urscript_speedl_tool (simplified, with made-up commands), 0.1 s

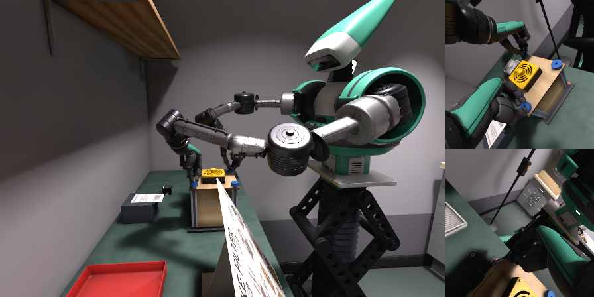R 32 260 906, 0 100 2, 93 -1 36, 4, tips 13 39 123, 23 58 125, 7 59 127, -10 41 66, -21 39 60. L -100 261 755, 0 100 0, -31 0 -95, 8, tips 16 -36 124, 24 -58 126, 6 -58 125, -10 -40 66, -21 -39 59. Base. Camera 450, 0 21 98, 100 0 0

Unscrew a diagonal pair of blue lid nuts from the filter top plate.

right: speedl(in_tool([0.003, -0.002, 0.001, 0.07, -0.01, 2.08]), a=5)
right: rq_move(255)
right: set_thumb([0.019, -0.038, 0.012])
right: set_index([0.000, 0.000, 0.000])
right: set_middle([0.000, 0.000, 0.000])
right: set_ring([0.000, 0.000, 0.000])
right: set_little([0.000, 0.000, 0.000])
left: speedl(in_tool([-0.003, -0.002, 0.003, -0.05, 0.02, -2.08]), a=5)
left: rq_move(233)
left: set_thumb([0.000, 0.000, 0.000])
left: set_index([0.000, 0.000, 0.000])
left: set_middle([0.000, 0.000, 0.000])
left: set_ring([0.000, 0.000, 0.000])
left: set_little([0.000, 0.000, 0.000])
set_base([0.000, 0.000, 0.00])
